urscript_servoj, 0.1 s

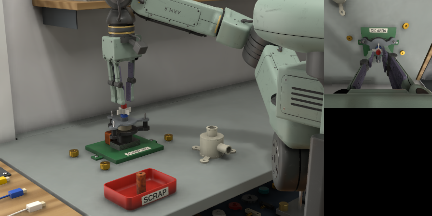R joints 45 113 -75 82 -69 107 -137, 752 -1 145, 0 0 -100, 0 100 0, 24. Torso joints 561. Camera -213 703 444, 73 -63 -27, -65 -76 -1
servoj([0.7907, 1.9661, -1.3109, 1.4383, -1.1980, 1.8658, -2.3867])
rq_move(205)
set_torso([0.561])

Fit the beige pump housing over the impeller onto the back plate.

servoj([0.8685, 1.9750, -1.2614, 1.4998, -1.1673, 1.8802, -2.3818])
rq_move(120)
